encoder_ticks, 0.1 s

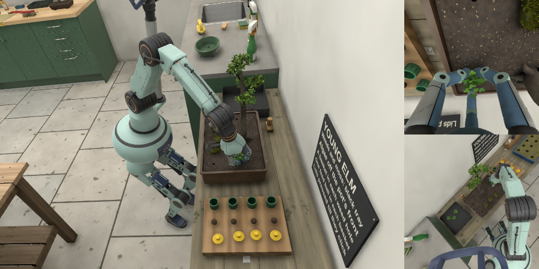R joints 20 20 93 21 51 -115, 513 -129 104, 18 16 -97, 10 98 18, 9, tips 0 -10 146, 10 6 146, -13 8 146. Torso joints 160. Base. Camera 772 -783 911, -39 62 -68, 89 43 -12
2274,2277,3105,2281,2631,743,9,0,-10,146,10,6,146,-13,8,146,160,0,0,2048

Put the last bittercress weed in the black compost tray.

2274,2277,3105,2281,2631,744,4,0,-8,145,7,4,144,-8,5,144,160,0,0,2048
